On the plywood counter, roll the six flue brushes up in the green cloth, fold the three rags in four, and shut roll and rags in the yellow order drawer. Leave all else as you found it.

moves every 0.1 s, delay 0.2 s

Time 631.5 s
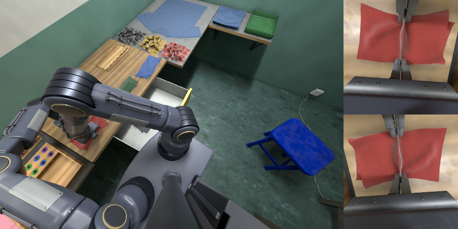C567 R387676295475596515551500586004e448556289 L365674308514599492449500414003e385589244 E445566

R501482500500500499500 L502483500
R502478499 L502478500
R501473499499500499500 L502474499
R502469499498500498500 L502470498
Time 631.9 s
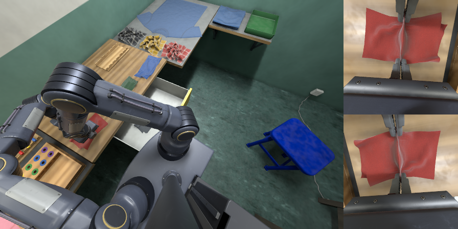C567 R387669295476596515551500586004e452552291 L365667308513599492449500414003e385585243 E445566

R504467499498500497500 L503468498
R506466498499499498500 L505467497500498500500
R508468498499497498500 L508468495500496500500
R513473498499492499500 L511472492500492501500
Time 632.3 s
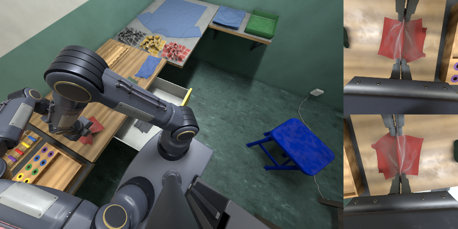C567 R388656294479597512550500586004e458546295 L366654307514599492450500414003e387578241 E445566

R518478500499487499500 L514477489499487501500
R520483500499485500500 L514483487499485500500
R518486501499484500500 L512487487499484500500e501487484
R516490502499484500500 L511490487499484500500e501489485
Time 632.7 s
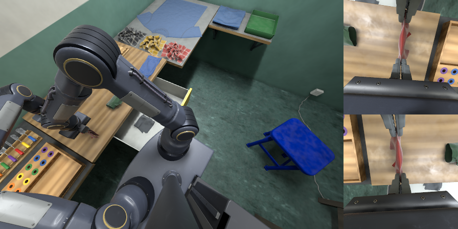C567 R394646294478597508536501593004e467539301 L371644303514599494464499407003e389569235 E445566

R515492502499483500500 L512491488499484500500e502488486
R514493502499484500500 L512492489499484500500
R513493503499484499500 L511494489499484500500
R512495503499484499500 L511495488499484500500
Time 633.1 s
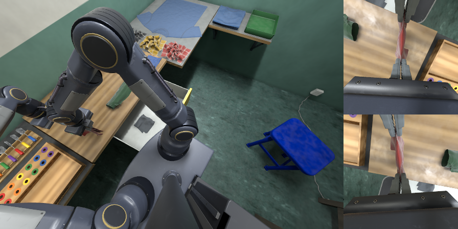C567 R400642295477597501513502599004e474537309 L375641298515599496486498401003e390563228 E445566

R511495502499484500500 L511495489499484500500
R511496502499484500500 L512495488499484500500
R510496503499484500500 L512496489499484500500
R509497503499484499500 L512497488499484500500
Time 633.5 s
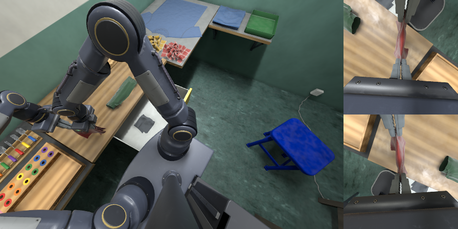C567 R405641296478597495490503599004e478536315 L379639294516599498510496401003e392558223 E445566

R509498503499484499500 L512498489499484500500
R509498503499484500500 L512498489499484500500
R508498503500484500500 L512497489499484500500
R508498503500484499500 L513498489499484500500
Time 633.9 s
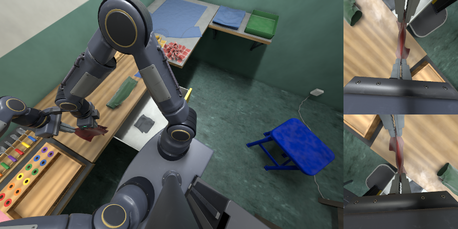C567 R408640298481597488467505594004e481537321 L384638289516599500533495406003e395553218 E445566

R507499502500484499500 L513499490499484500500
R506499502499484500500 L514499490499484500500
R506499502499484500500 L514498490500484500500
R505499502499484499500 L514498491500484500500
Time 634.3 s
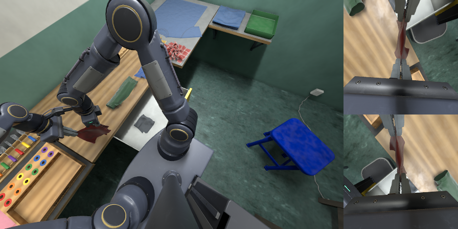C567 R411639299485598484446505584004e483539326 L389638285515599503554494416003e399548214 E445566

R505499502500484499500 L513499491499484500500
R504500502500485500500 L512499492499486500500
R504499501500486500500 L513499492500487499500
R504499500500489500500 L511499494500489499500
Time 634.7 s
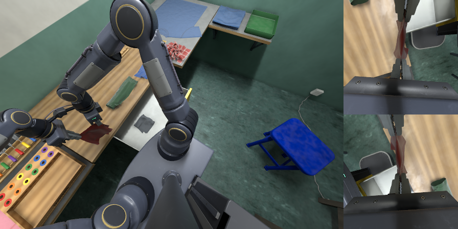C567 R412639300490598480428506570004e483541330 L394638281514599505571494430003e404543211 E445566

R503499500500491500500 L508500495499491500500
R502500501500493499500 L507500497499493500500
R501500500500495499500 L505499497500495500500
R501500499 L503499498
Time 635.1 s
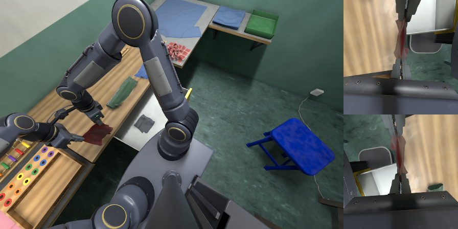C567 R413639300493598479420507559004e482542331 L398638280514599507580493441003e406541209 E445566

hold
hold
R501499500
hold
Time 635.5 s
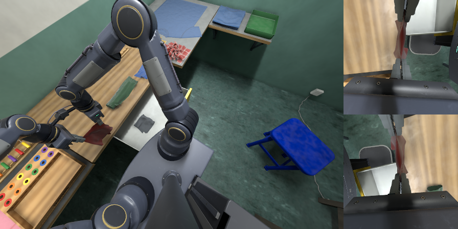C567 R413639300494598479418507557004e482543332 L399638279514599507581493442003e407541209 E445566

hold
hold
hold
hold
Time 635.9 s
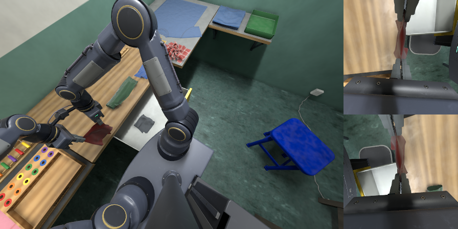C567 R413639300494598479418507557004e482543332 L399638279514599507581493442003e407541209 E445566

hold
hold
hold
hold
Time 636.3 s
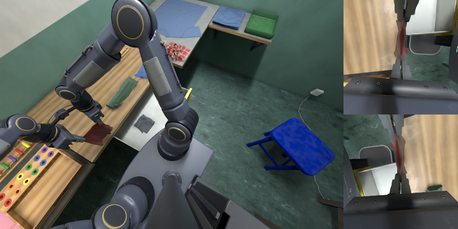C567 R413639300494598479418507557004e482543332 L399638279514599507581493442003e407541209 E445566

hold
hold
hold
hold
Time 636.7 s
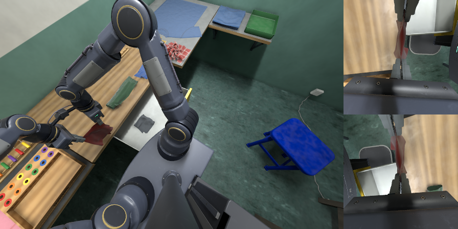C567 R413639300494598479418507557004e482543332 L399638279514599507581493442003e407541209 E445566

B500496501
B500488503
B499478506
B499469508
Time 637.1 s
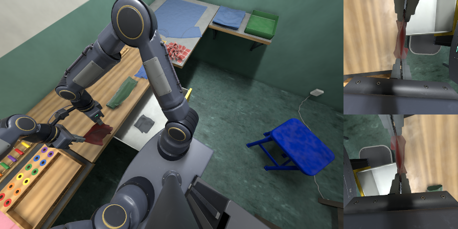C566 R413639300494598479418507557004e482543332 L399638280514599508581493442003e408541209 E445566

B498460510
B498453512
B498446514
B499440516
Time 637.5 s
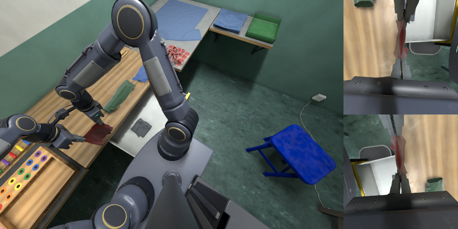C567 R413639300494598479418507557004e482542332 L399638279514599508581493442003e407541209 E445566

B499436517
B498433518
B498430518
B498427519
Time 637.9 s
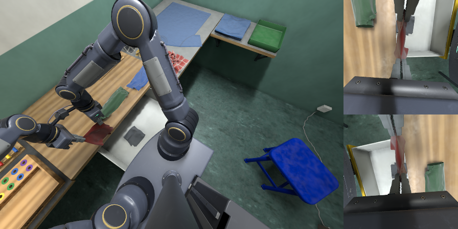C567 R413639300494598479418507557004e482543331 L399638279514599507581493442003e407541209 E445566

L501499500 B499426519
B498427519
B498430519
B498434518
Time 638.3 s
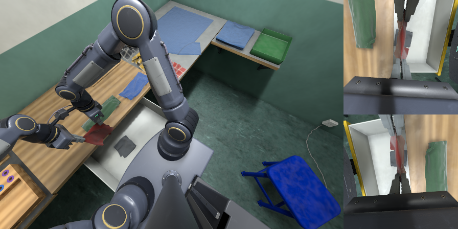C567 R413639300494598479418507557004e482543332 L398638279514599507581493442003e407541208 E445566

B499440516
B499444515
B499450513
B498457511
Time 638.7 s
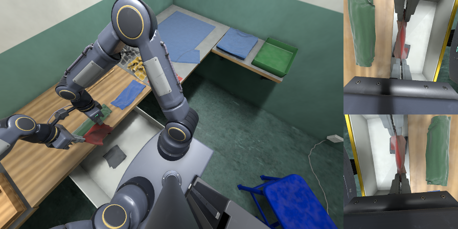C567 R413639300494598479418507557004e481543331 L398638279514599507581493442003e407541208 E445566

B498465509
B499474507
B500482505
B500492502
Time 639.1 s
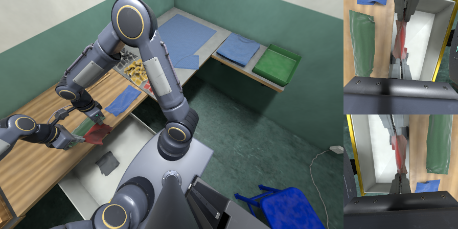C567 R413639300494598479418507557004e481543331 L398638279514599507581493442003e407541208 E445566

hold
hold
hold
hold
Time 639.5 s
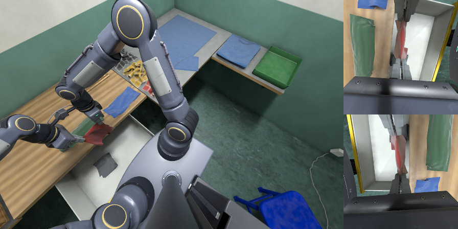C567 R413639300494598479418507557004e482543332 L398638279514599507581493442003e407541209 E445566

hold
hold
hold
hold
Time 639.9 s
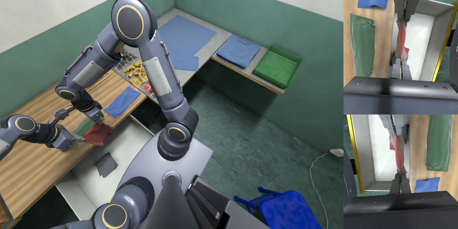C567 R413639300494598479418507557004e482543332 L398638279514599507581493442003e407541209 E445566

hold
hold
hold
R504501496500501499500 L503501497499501499500
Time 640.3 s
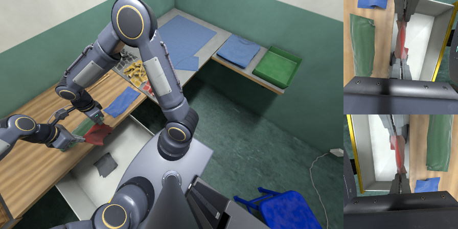C567 R413639300494598479418507557004e482543332 L398638279514599507581493442003e407541209 E445566

R508503493499502498500 L506503494
R512506489499502498500 L510506491498502498500
R515509486498503497500 L513509488498504497500
R518514484497503495500 L516514485496504495500
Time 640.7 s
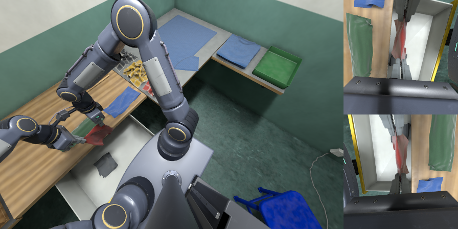C567 R416641298496598478420510559004e482542331 L401639277516599506580491441003e407541208 E445566

R521519482496503494500 L519519483495503494500
R523523481494502492500 L522523482494501493500
R524525480493501491500 L523525481493500492500
R524527481492500491500 L523527480492500491500
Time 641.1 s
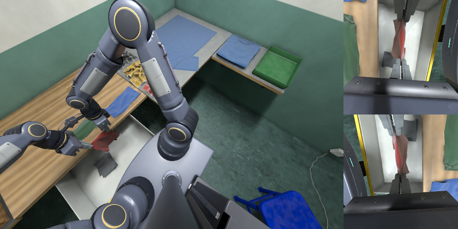C567 R424648291503596473424520562004e479544331 L408647271524597499576480439003e404543209 E445566

R523528482493500491500 L523528481493500491500
R521529483493500492500 L521528483494500492500
R519529484494500493500 L520529484494500492500
R518530486494500493500 L518530486494500493500
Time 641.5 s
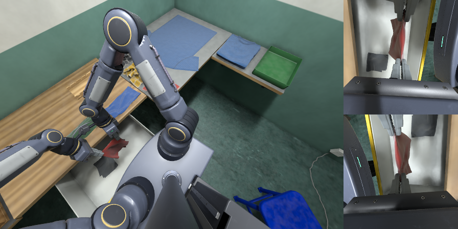C567 R433660283515592463427536559004e471551335 L417659263536593489573465441003e398549214 E445566

R518532486495499493500 L517532486494500494500
R516532487495500494500 L515532488495500494500
R516533488495500495500 L515534488495500494500
R514533489495500495500 L514533488495500494500
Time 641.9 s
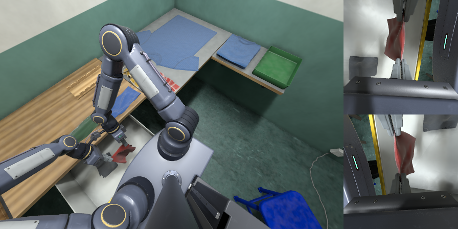C567 R440674277524587456431547555004e462562337 L424672258545587481569453445003e390559221 E445566

R513532489495500494500 L514532489496500495500
R512530490496500495500 L512530491497500496500
R509527493498500497500 L509527493497500497500
R506523496499500499500 L506522495
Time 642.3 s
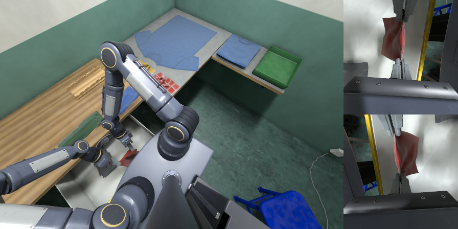C567 R446688273531581450436556552004e454577340 L430686253552582476564444448003e384572227 E445566

R503519498 L503519498
R502513499 L501513499
R501508500 L501508499
R501504500
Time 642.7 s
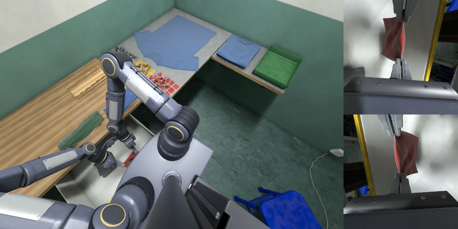C567 R447696272532580450436557551004e451584340 L431695252553581475564442449003e382580231 E445566

R501501500 L501501500
hold
hold
hold
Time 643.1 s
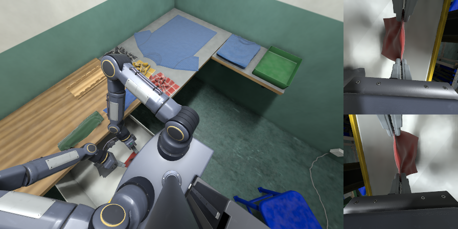C567 R447697272532580450436557551004e450585340 L431696252553581475564442449003e382580231 E445566

hold
hold
hold
hold
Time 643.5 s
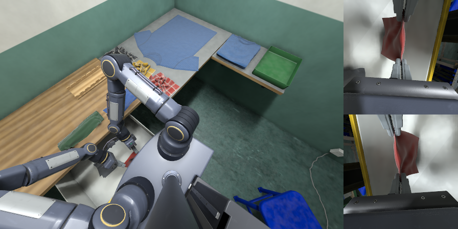C567 R447697272532580450436557551004e450585340 L431696252553581475564442449003e382580231 E445566

hold
hold
hold
hold
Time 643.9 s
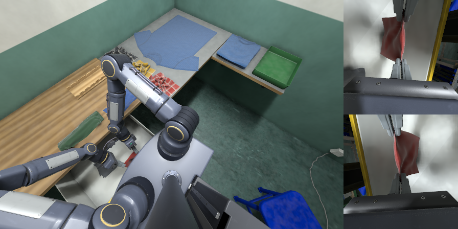C567 R447697272532580450436557551004e450585340 L431696252553581475564442449003e382580231 E445566

hold
hold
hold
hold
